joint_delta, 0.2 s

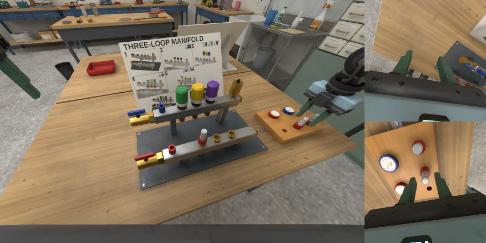R joints 134 69 -99 92 -85 93 -85, 512 -457 79, 0 0 -100, -95 -31 0, 40. L joints 151 64 -83 113 -63 115 -90, 397 329 262, 0 0 -100, 57 -82 0, 56. Torso joints 358. Base. Head 0 49. Camera 209 0 406, 66 0 -75, 0 -100 0

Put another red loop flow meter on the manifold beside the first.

R474504495504489471500500 B500500500
